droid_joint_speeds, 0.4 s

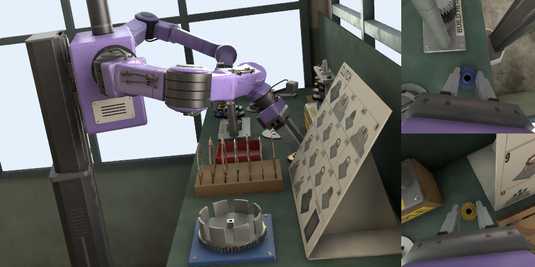R joints 90 67 78 125 21 97 65, 502 -290 872, 46 -26 -85, -50 -87 0, 38. L joints 114 66 46 107 106 79 -120, 413 245 848, -26 -46 -85, -87 50 0, 38. Torso joints 703. Base. Camera 84 -1526 1341, 13 94 -30, 98 -17 -13

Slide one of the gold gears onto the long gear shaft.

[0.00, 0.00, 0.00, 0.00, 0.00, 0.00, 0.00, 0.59, 0.03, -0.01, 0.00, 0.01, -0.02, 0.04, 0.00, 1.00, 0.000, 0.000, 0.000, 0.000]
